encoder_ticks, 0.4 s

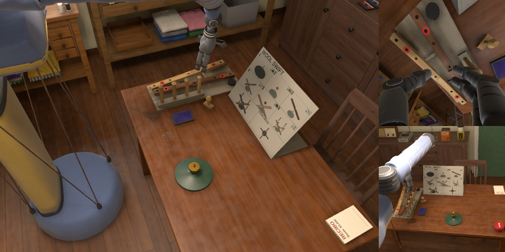R joints 90 10 -127 77 -49 14 -75, 813 23 905, -9 12 -99, -57 -82 -5, 46, tips 0 -35 176, 15 34 178, -15 33 178. Torso joints 927. Base. Camera 338 -1143 1917, 21 61 -77, 95 -32 1
3068,2166,607,2924,1489,2210,1192,46,0,-35,176,15,34,178,-15,33,178,927,0,0,2048

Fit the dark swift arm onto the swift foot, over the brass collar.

3050,2132,606,2872,1437,2230,977,47,0,-35,176,15,34,178,-15,33,178,928,0,0,2048
